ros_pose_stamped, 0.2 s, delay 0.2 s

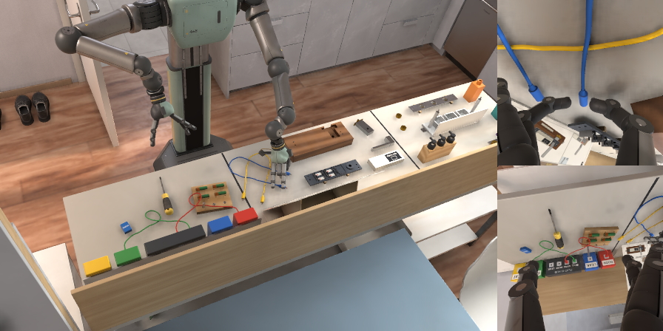R 516 -295 199, 62 7 -78, 1 100 9, 126, tips 0 -76 145, 23 102 130, 0 74 146, -23 101 130. L 727 154 14, 33 20 -92, -70 71 -10, 24, tips 0 22 129, 23 -103 129, 0 -20 130, -23 -101 130. Base. Camera 1737 -599 1558, -55 31 -77, 40 91 7
right_pose: {position: {x: 0.5160, y: -0.2947, z: 0.1994}, orientation: {x: 0.018, y: 0.945, z: 0.041, w: 0.325}}
right_gripper: {position: 0.1261}
right_thumb: {thumb_x: 0.0000, thumb_y: -0.0758, thumb_z: 0.1449}
right_index: {index_x: 0.0230, index_y: 0.1015, index_z: 0.1302}
right_middle: {middle_x: 0.0000, middle_y: 0.0737, middle_z: 0.1464}
right_ring: {ring_x: -0.0230, ring_y: 0.1015, ring_z: 0.1303}
left_pose: {position: {x: 0.7274, y: 0.1544, z: 0.0137}, orientation: {x: -0.381, y: 0.903, z: 0.028, w: 0.197}}
left_gripper: {position: 0.0245}
left_thumb: {thumb_x: 0.0000, thumb_y: 0.0223, thumb_z: 0.1291}
left_index: {index_x: 0.0230, index_y: -0.1025, index_z: 0.1290}
left_middle: {middle_x: 0.0000, middle_y: -0.0199, middle_z: 0.1304}
left_ring: {ring_x: -0.0230, ring_y: -0.1014, ring_z: 0.1303}
base: {forward: 0.0000, left: 0.0000, turn_left: 0.000}

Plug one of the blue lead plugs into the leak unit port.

right_pose: {position: {x: 0.5159, y: -0.2948, z: 0.1995}, orientation: {x: 0.018, y: 0.945, z: 0.041, w: 0.325}}
right_thumb: {thumb_x: 0.0000, thumb_y: -0.0756, thumb_z: 0.1450}
right_index: {index_x: 0.0230, index_y: 0.1035, index_z: 0.1290}
right_middle: {middle_x: 0.0000, middle_y: 0.0736, middle_z: 0.1467}
right_ring: {ring_x: -0.0230, ring_y: 0.1024, ring_z: 0.1296}
left_pose: {position: {x: 0.7267, y: 0.1546, z: 0.0037}, orientation: {x: -0.380, y: 0.903, z: 0.028, w: 0.197}}
left_gripper: {position: 0.0246}
left_thumb: {thumb_x: 0.0000, thumb_y: 0.0222, thumb_z: 0.1291}
left_index: {index_x: 0.0230, index_y: -0.1030, index_z: 0.1284}
left_middle: {middle_x: 0.0000, middle_y: -0.0202, middle_z: 0.1305}
left_ring: {ring_x: -0.0230, ring_y: -0.1033, ring_z: 0.1292}
base: {forward: 0.0000, left: -0.0001, turn_left: 0.000}
